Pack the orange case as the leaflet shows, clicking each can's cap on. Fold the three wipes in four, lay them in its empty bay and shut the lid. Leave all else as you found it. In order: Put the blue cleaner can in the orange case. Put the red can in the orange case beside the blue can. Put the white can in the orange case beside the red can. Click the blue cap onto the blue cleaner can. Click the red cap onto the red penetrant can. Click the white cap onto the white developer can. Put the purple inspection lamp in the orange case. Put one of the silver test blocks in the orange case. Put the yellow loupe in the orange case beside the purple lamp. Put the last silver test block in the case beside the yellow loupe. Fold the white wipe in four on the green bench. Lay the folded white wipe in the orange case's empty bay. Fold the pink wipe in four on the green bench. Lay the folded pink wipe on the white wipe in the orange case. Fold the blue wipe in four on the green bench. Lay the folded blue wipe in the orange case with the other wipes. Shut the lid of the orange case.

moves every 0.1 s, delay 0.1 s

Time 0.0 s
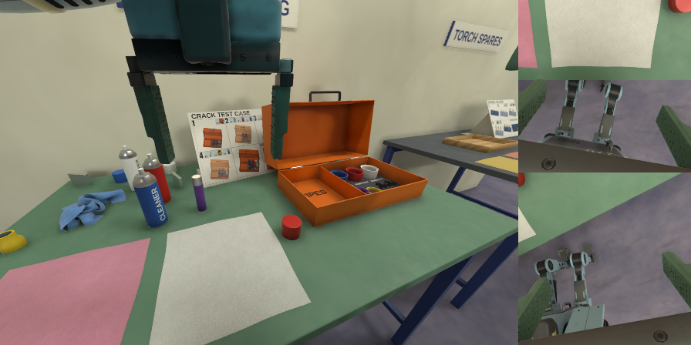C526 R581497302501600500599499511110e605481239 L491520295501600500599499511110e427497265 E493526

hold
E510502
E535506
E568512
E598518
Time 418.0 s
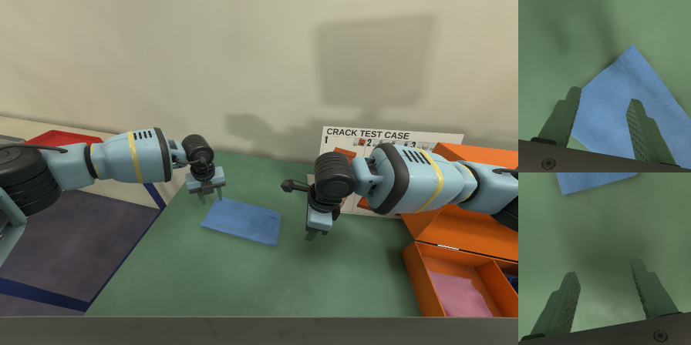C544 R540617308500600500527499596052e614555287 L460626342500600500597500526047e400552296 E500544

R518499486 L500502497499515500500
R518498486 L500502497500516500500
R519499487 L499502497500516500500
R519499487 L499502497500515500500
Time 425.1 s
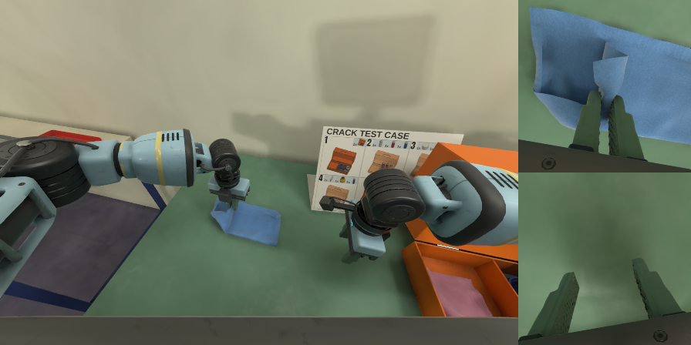C544 R557615295500600499527500596055e629553271 L481622333500600500596500473010e413549301 E500544

L515488496
L515493496500500501500
L515499496501500502500
L515506496501501503500
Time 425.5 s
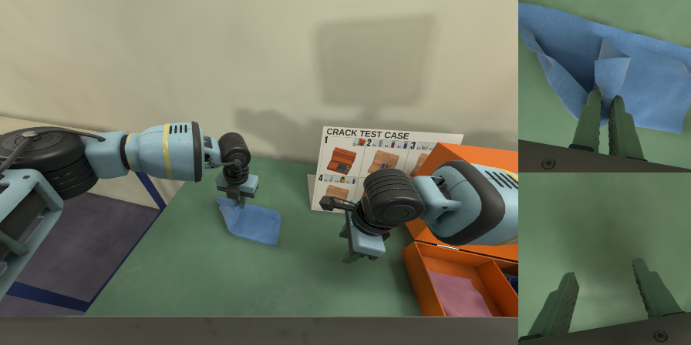C544 R557615295500600499527501596055e629553272 L487618331500600500596500473010e417548303 E500544

L514510496501501504500
L514513496502500505500
L515512496502501505500
L515512496501501504500
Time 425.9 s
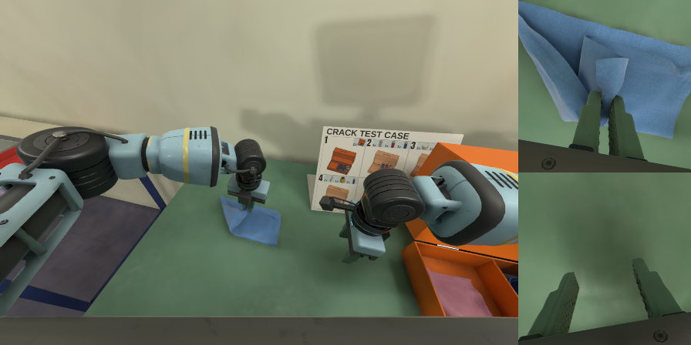C544 R557615295500600499527501596055e629553271 L493622329494600502596506472010e425549304 E500544

L514512496501501503500
L514513496501500502500
L515513496
L515513496
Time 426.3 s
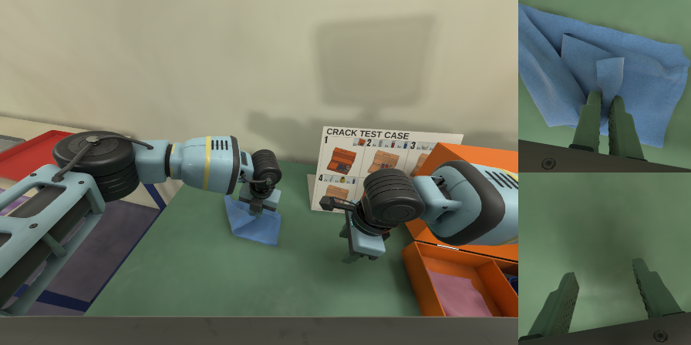C544 R557615295500600499527500596055e629553271 L500628327489599503595512472010e436553305 E500544

L514513496
L512511497
L508508497
L504504498
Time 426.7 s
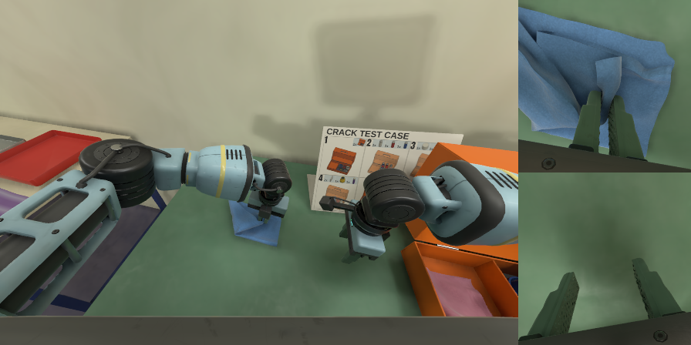C544 R557615295500600499527501596055e629553271 L506633326489599503595512471010e441556304 E500544

hold
hold
L500500499
L501499497
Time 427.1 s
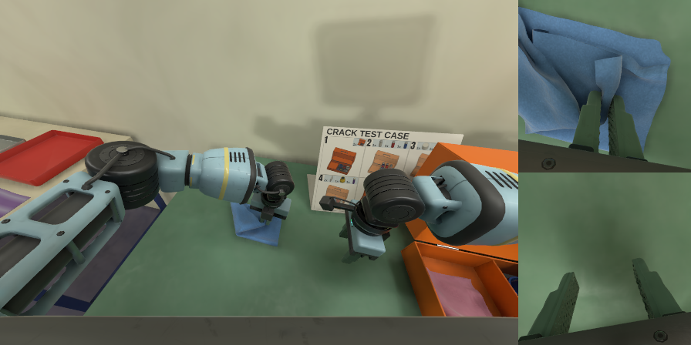C544 R557615295500600499527501596055e629553271 L506634325489599503595512472010e441556304 E500544

L501499495
L501499494
L500499493
L501499493
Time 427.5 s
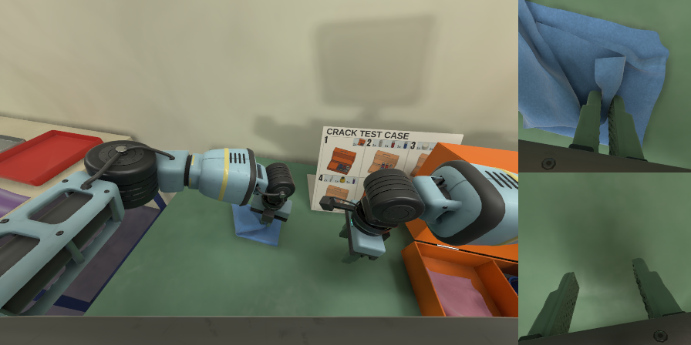C544 R557615295500600499527501596055e629553271 L507633323489599503595512472010e441556304 E500544

L501499493
L501499493500501501500
L501499495
L501499496
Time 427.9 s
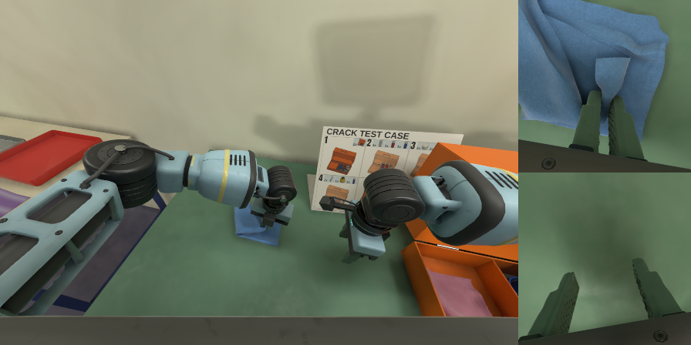C544 R557615295500600499527501596055e629553271 L507633320488599504595513471010e441555305 E500544

hold
hold
hold
R497501504501499503505
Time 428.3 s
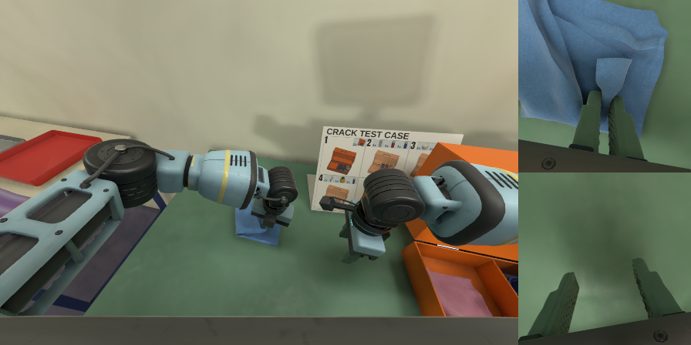C544 R557615295500600499527501596055e629553271 L507633319488599504595513471010e441555305 E500544

R494502509502499506514
R490503514503500510500
R487504518504500513508
R486504520504500514500
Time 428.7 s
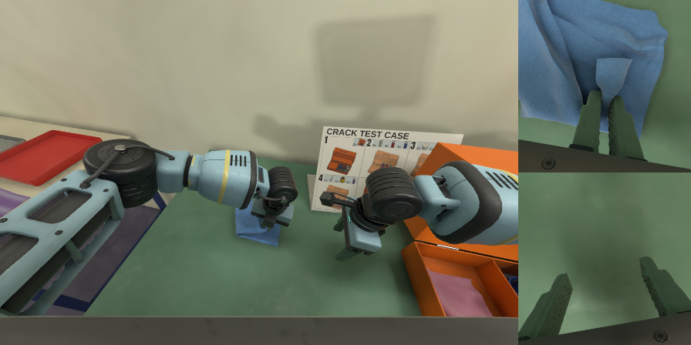C544 R554617301487599504526500597077e631555269 L507633319488599504595513471010e441555305 E500544

R486504520503499514509
R486504520503499515500
R486504518504500514504e503504495
R489503514503500511500
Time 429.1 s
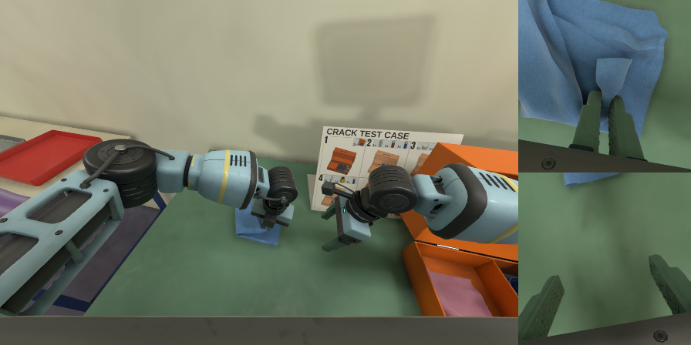C544 R548619309467594509525500597090e632558267 L507633319488599503595513471010e441555304 E500544

R492501511502500508500
R496500506501500505500
R499500502
hold
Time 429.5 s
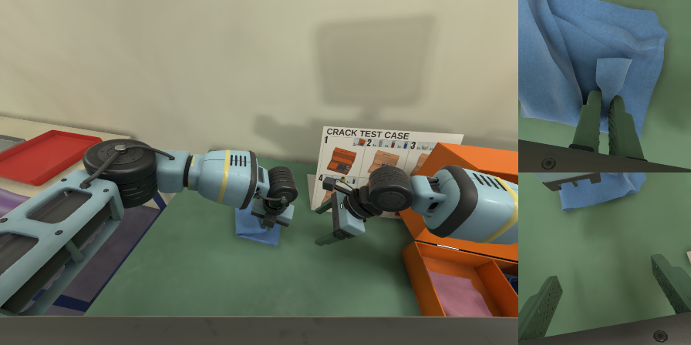C544 R546619312459591511525500597090e632559267 L507633319488599504595513471010e441555305 E500544

hold
hold
hold
R500500499
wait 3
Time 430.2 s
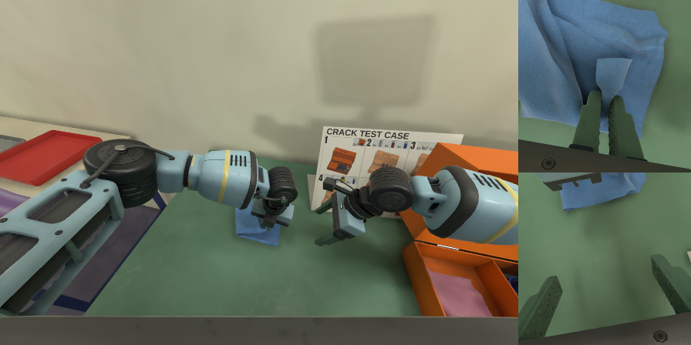C544 R546619312459591511525500597090e632559267 L507633319488599504595513471010e441555305 E500544

R502500500 L500500502
R504499501 L501501504
R507499501 L503501505
R509499501 L503502507500500499500
R509499501 L503502508
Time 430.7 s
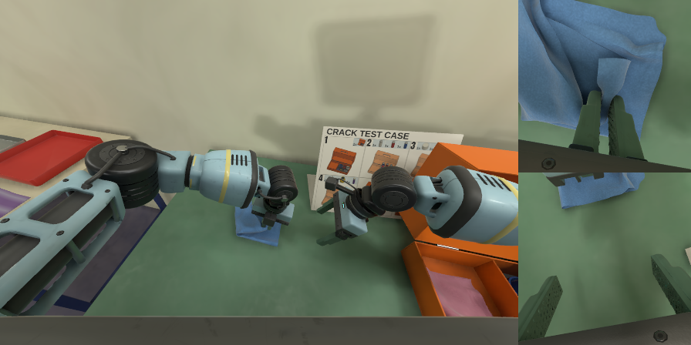C544 R548619312459591511525500597090e633558265 L508633321488599503595512471010e442556304 E500544

R509499501 L503502508
R509498501 L503504505
R509498501 L502506503
R507499502 L501506501
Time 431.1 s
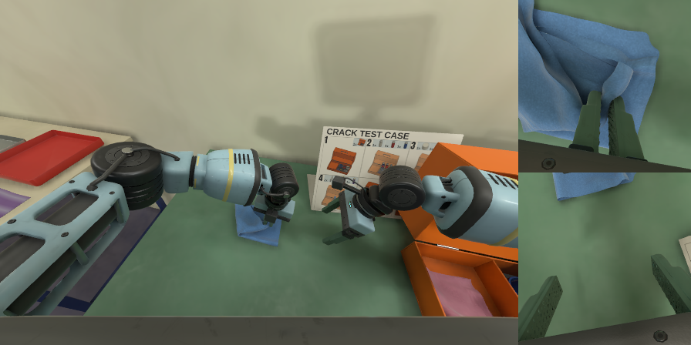C544 R552618313459591511525500597090e635557262 L509635324489599503595512471010e444557304 E500544

R505500501 L501504501
R503500500
L500501500
hold
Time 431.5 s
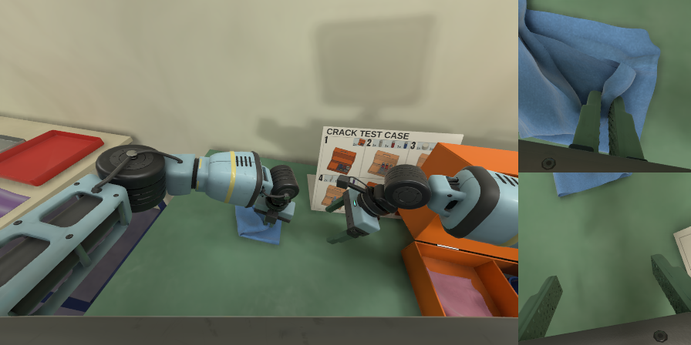C544 R554618313459591511525500597090e636557261 L509636324489599503595512471010e444558304 E500544

L500500500500499500500
L500500500
hold
L500500500500500500510
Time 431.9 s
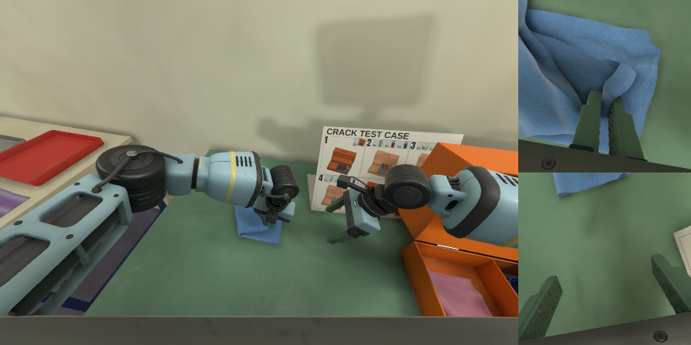C544 R554618313459591511525500597090e636557261 L509636324489599503595512472010e444558304 E500544

L502500499499500498500
L504500498499501496509
L506501498498501494500
L509501497498500492500
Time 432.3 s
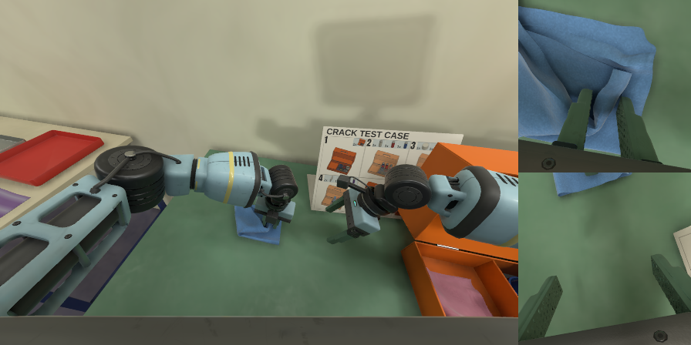C544 R554618313459591511525500597090e636557261 L511636324494600502595506470026e443559304 E500544

L510500497498500493500
L509499497
L509500497
L509501497
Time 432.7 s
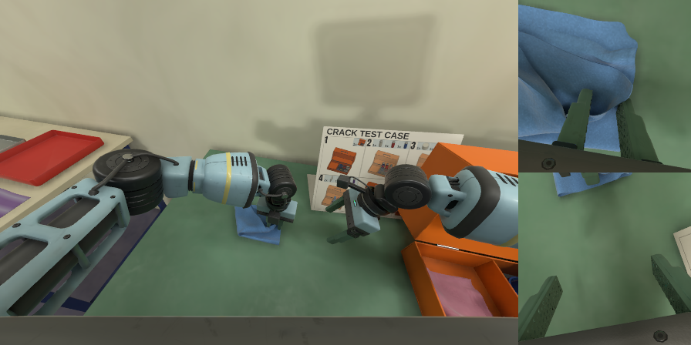C544 R554618313459591511525500597090e636557261 L515636322500600500595500470026e443560304 E500544

L509500498
L509500498
L509500497
L508500497
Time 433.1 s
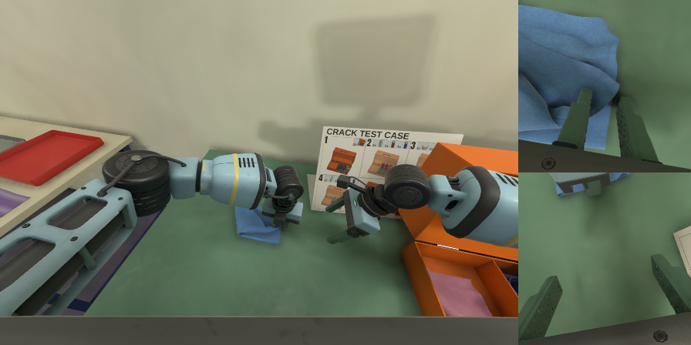C544 R554618313459591511525500597090e636557261 L519636321500600500595500470026e446560303 E500544

L507500498
L506500498
hold
L501500500
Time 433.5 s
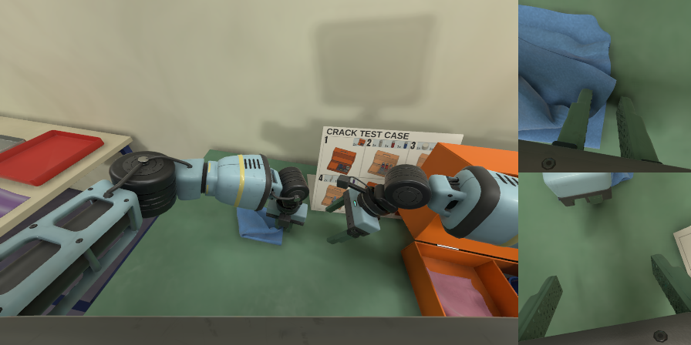C544 R554618313459591511525500597090e636557261 L521636320500600500595500470026e449561303 E500544

hold
hold
L500492500
L499484501500499500506
L494478504
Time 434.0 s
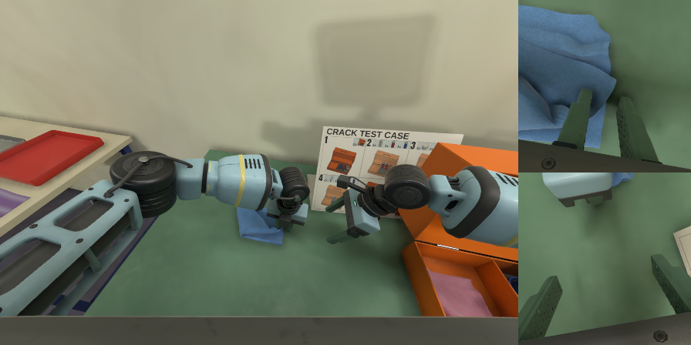C544 R554618313459591511525500597090e636557261 L521634320500600500596500470028e448559303 E500544

L488476507500500500506
L480478511
L474483514500500500506
L472486516
